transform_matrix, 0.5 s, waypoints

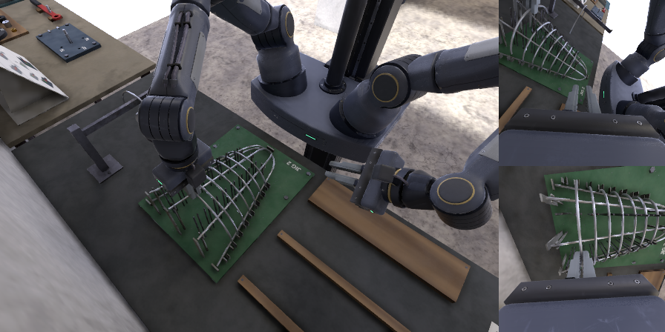R 576 -6 163, 0 0 -100, -100 0 0, 4. L 358 210 211, -7 -86 -51, -87 -20 45, 13. Base. Camera 720 299 684, -43 -40 -81, -66 75 -1
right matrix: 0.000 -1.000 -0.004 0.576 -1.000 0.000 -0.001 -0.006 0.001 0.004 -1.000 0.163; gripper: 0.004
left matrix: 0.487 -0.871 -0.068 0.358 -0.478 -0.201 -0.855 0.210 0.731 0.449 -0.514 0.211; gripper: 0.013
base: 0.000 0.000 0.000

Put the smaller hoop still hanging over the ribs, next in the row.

right matrix: 0.000 -1.000 0.008 0.576 -1.000 0.000 -0.001 -0.007 0.001 -0.008 -1.000 0.156; gripper: 0.000
left matrix: 0.487 -0.871 -0.068 0.358 -0.479 -0.201 -0.855 0.210 0.731 0.448 -0.515 0.211
